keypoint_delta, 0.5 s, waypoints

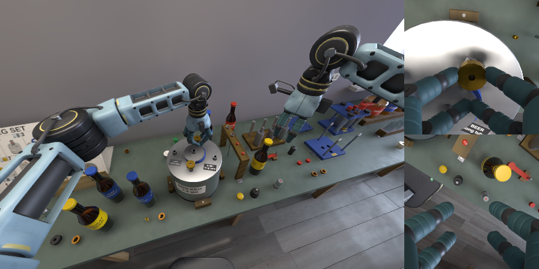R 253 298 312, 0 100 0, 65 0 76, 35, tips 18 -26 131, 19 26 131, -19 26 131, -19 -26 131. L -15 417 380, 0 100 0, 94 0 34, 22, tips 20 19 130, 19 -19 131, -19 -7 127, -19 5 127. Base. Head 0 45. Camera 1369, 0 71 70, 100 0 0

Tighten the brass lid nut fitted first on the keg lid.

R500500500503500503497500496t500500500i500499499m500500500r500500500 L498500499486499491513499509t499480492i500532484m500519489r500481489
